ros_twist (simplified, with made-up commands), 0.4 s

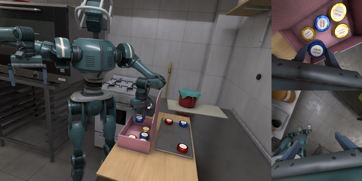R 256 -377 297, 0 0 -100, 0 -100 0, 110. L 432 133 103, 3 -1 -100, 1 -100 1, 53. Base. Camera 1094 -344 529, -80 52 -31, 52 85 10

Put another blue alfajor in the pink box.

right_twist: {linear: {x: 0.000, y: 0.000, z: 0.000}, angular: {x: 0.00, y: 0.00, z: 0.00}}
right_gripper: {position: 0.110}
left_twist: {linear: {x: 0.042, y: -0.078, z: -0.104}, angular: {x: 0.00, y: 0.00, z: 0.00}}
left_gripper: {position: 0.052}
cmd_vel: {linear: {x: 0.000, y: 0.000}, angular: {z: 0.000}}
